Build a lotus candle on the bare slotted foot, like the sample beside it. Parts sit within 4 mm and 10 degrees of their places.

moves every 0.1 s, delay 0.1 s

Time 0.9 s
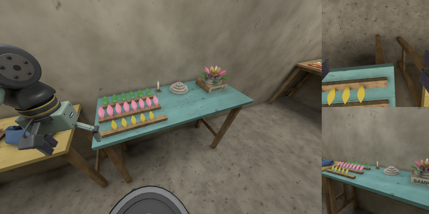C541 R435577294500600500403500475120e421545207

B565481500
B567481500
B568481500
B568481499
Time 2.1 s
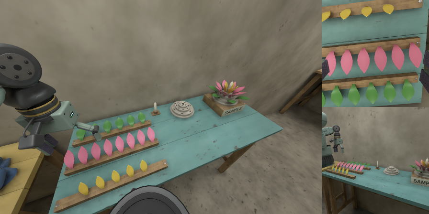C541 R435578294500600500403500475120e421545209

hold
hold
hold
hold
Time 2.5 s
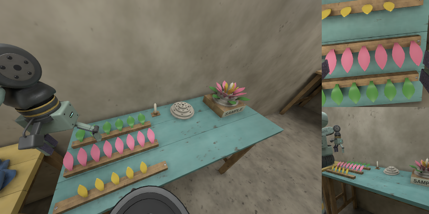C541 R435577294500600500403500475120e421545210

hold
hold
R505500505500498500500
R512500512500495500460
R524500523500491500460e492493528
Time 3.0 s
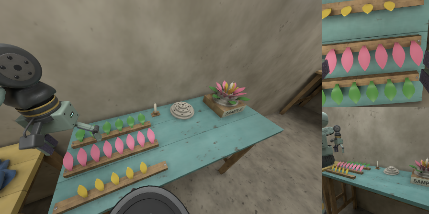C541 R435577295500600500403500474120e421545211

R535500532500487500460e486497544
R543500541500483500460e485496558
R548500546500481500460e488496569
R550500548500480500460e494493572
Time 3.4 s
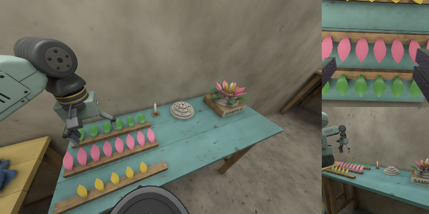C541 R448577307500600500409500458101e417542227

R549501547501480499464e505486566
R550500548501480499500e510488567
R549500546501481500500e513497570
R550500548501480500500e518501572
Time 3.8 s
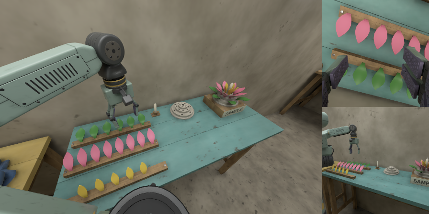C541 R468578327500600499424499435074e417537255

R550500548501480500500e524500568
R549500548501480499500e528504566
R548501547501480499500e533503560
R549507548501480500500e537504555
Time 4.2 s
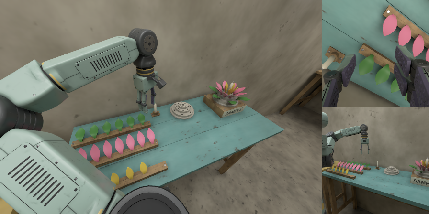C541 R489577346500600499445499416056e427538285

R550513548501480500500e540510554
R549525548501480500500e541514550
R548536548501480500500
R549540549502480500500
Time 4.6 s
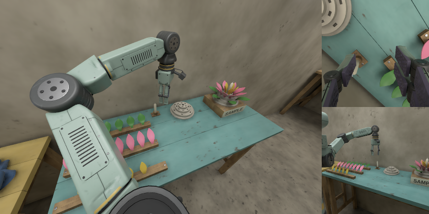C541 R509582365500600499471499404056e443541307

R548537548502481500500
R545532544502482499500
R539526538501484499500
R528518529501488500500
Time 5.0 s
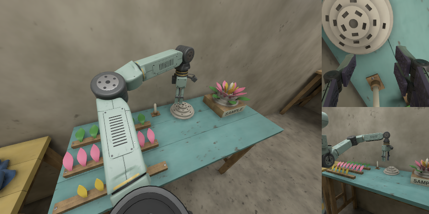C541 R529597384500600499498499400056e464547323

R516510519502493500500
R506505510502496500500
R501502504
hold
